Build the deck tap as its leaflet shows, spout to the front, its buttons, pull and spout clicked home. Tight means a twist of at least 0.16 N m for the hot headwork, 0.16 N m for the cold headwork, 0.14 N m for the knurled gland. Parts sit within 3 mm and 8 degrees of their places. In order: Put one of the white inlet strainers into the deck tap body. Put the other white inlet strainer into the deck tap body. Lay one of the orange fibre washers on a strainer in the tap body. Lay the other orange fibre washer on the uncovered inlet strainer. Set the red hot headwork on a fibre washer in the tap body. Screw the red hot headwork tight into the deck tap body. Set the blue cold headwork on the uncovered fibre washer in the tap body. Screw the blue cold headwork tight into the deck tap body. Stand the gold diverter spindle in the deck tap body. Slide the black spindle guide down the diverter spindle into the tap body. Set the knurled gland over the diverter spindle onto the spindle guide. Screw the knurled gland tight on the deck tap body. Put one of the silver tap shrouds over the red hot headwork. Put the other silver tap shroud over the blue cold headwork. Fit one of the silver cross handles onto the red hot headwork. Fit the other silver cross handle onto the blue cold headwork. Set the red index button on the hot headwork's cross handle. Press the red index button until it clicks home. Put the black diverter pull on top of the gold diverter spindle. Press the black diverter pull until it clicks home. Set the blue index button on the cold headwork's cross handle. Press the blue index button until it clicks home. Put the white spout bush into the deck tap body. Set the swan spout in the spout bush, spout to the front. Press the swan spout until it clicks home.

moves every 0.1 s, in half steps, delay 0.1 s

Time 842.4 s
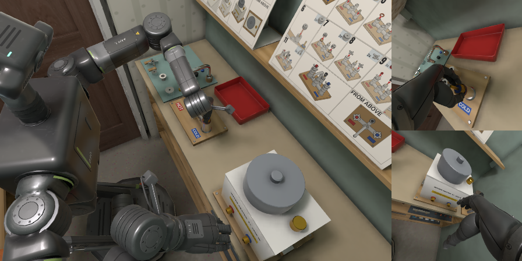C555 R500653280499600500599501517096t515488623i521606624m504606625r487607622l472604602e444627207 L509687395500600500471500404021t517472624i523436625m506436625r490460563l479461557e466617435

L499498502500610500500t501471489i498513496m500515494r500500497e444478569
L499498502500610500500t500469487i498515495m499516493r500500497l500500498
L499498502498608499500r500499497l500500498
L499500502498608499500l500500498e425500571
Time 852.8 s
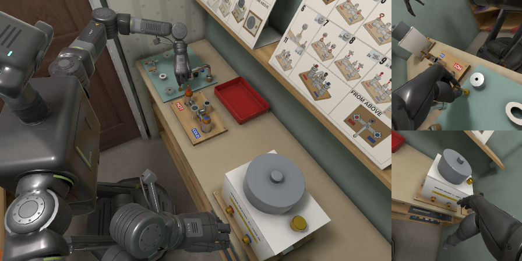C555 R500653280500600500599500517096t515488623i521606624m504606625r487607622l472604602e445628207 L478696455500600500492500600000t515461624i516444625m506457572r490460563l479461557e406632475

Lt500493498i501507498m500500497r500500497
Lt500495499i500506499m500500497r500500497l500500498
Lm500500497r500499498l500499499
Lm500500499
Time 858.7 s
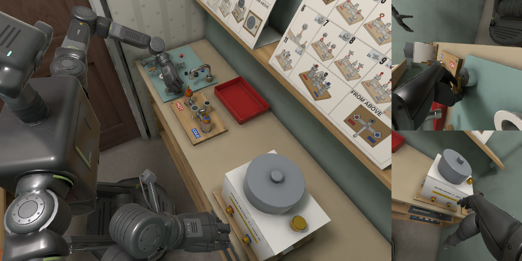C555 R500652280500600500599500517096t515488623i521606624m504606625r487607622l472604602e445628207 L477705453553585502496500600007t515470624i515440626m507456574r490460566l479461559e385630475

Lt501486495i502513495m500500497
Li502513496m500500497r500500497l501500497
Lt502486496m500500497r500500497
Lm500500497l501499498
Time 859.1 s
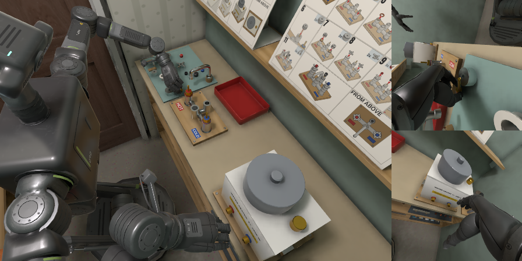C555 R500652280500600500599500517096t515488623i521606624m504606625r487607622l472604602e445628207 L477705453553585502496500600005t514468624i516441625m507456570r490460562l479461556e385630475

Lm500500497r500500497l500500498
hold
Li502514495m500500497r500499497l500500498
hold
Lm500500497l500499498
Lt503487496m500500497r499499499
L500488500
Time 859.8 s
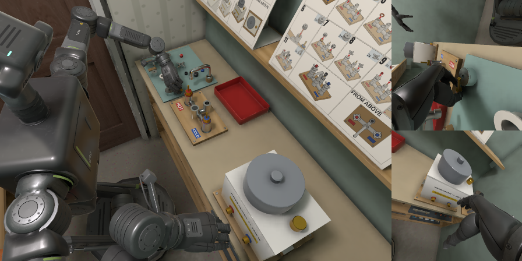C555 R500652280500600500599500517096t515488623i521606624m504606625r487607622l472604602e445628207 L477705453553585502496500600005t514468624i516441625m507456565r490459557l479460552e385630475

L500470500
L502454499499498504500m500499499r500499499l500499499
L504448499500490513500
L504454499498484521500
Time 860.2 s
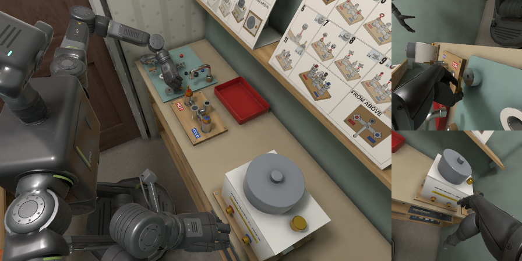C555 R500652280500600500599500517096t515488623i521606624m504606625r487607622l472604602e445628207 L477700453552585502496500600005t515468624i516441625m507456563r490458557l478459551e383629475

L504464499498478528500
L506470500497476530500
L507474502494474529500
L505478503494476529500
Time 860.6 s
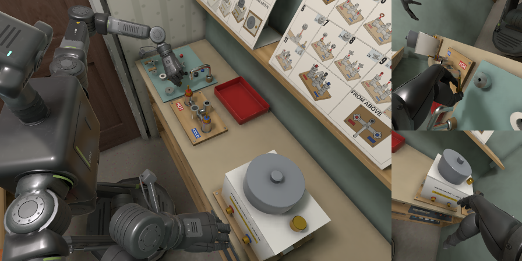C555 R500652280500600500599500517096t515488623i521606624m504606625r487607622l472604602e445628207 L477693453536593507482500598006t515468624i516441625m507455562r490458556l478458551e384629475

L505480503492476530500
L506480505490476528500
L506480507490474528500
L504480507490474528500
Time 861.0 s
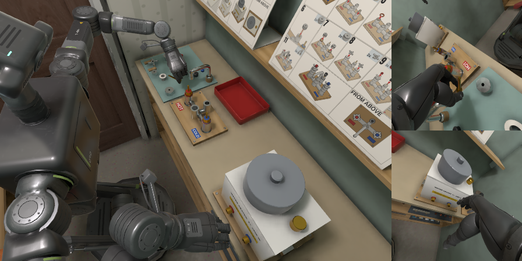C555 R500652280500600500599500517096t515488623i521606624m504606625r487607622l472604602e445628207 L477689454516599505465500594006t515468624i516441625m507455562r490458556l478458551e389630475

L504482507487476527500
L504484507485476527500
L505484509485476526500
L505484511485474526500
